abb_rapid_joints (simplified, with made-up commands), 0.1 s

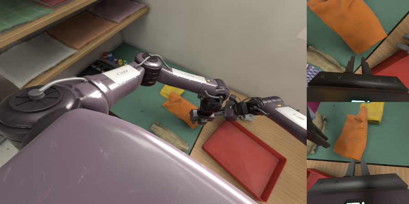R joints 76 17 -124 46 -28 45 -139, 587 -79 84, -10 58 -81, 99 17 0, 16. L joints 68 6 -96 68 -74 -17 3, 465 -15 87, -1 0 -100, 54 -84 0, 20. Torso joints 865. Base. Head 35 59. Camera 114 37 759, 41 29 -86, 57 -82 0
T_ROB_R: MoveAbsJ [76.4,16.6,-124.4,45.9,-28.5,45.1,-138.8], v10, fine, tool0;
T_ROB_R: g_MoveTo 16.0;
T_ROB_L: MoveAbsJ [68.0,6.0,-95.8,67.8,-74.0,-17.1,3.4], v10, fine, tool0;
T_ROB_L: g_MoveTo 20.0;
Set_torso [864.8];
Set_base [0.0,0.0,0.0];
Set_head [34.8,59.4];

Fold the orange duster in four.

T_ROB_R: MoveAbsJ [77.1,17.3,-124.2,47.2,-29.0,44.6,-138.8], v150, fine, tool0;
T_ROB_L: MoveAbsJ [68.4,6.2,-95.4,68.5,-74.5,-17.1,3.9], v150, fine, tool0;
Set_torso [850.0];
Set_base [0.1,0.0,0.0];
